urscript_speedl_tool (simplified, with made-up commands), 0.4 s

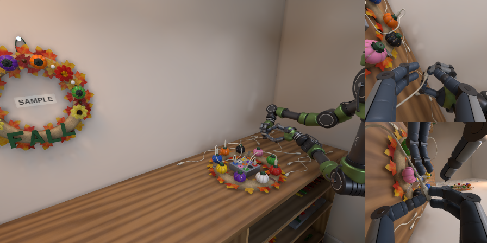R 517 491 1179, -64 21 -74, -20 -98 -10, 5, tips 0 -9 127, 12 12 131, -12 13 129. L 544 470 1138, -78 18 60, 25 -79 56, 29, tips 0 23 146, 12 -22 147, -12 -22 147. Base. Camera 630, -1 31 95, 100 3 0

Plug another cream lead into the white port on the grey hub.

right: speedl(in_tool([0.000, 0.000, 0.000, 0.00, 0.00, 0.00]), a=5)
right: rq_move(255)
right: set_thumb([0.000, 0.000, 0.000])
right: set_index([0.000, 0.000, 0.000])
right: set_middle([0.000, 0.000, 0.000])
left: speedl(in_tool([-0.070, 0.002, 0.024, -0.22, 0.25, 0.03]), a=5)
left: rq_move(252)
left: set_thumb([0.000, -0.037, -0.015])
left: set_index([0.000, 0.027, -0.010])
left: set_middle([0.000, 0.028, -0.010])
set_base([0.000, 0.000, 0.000])
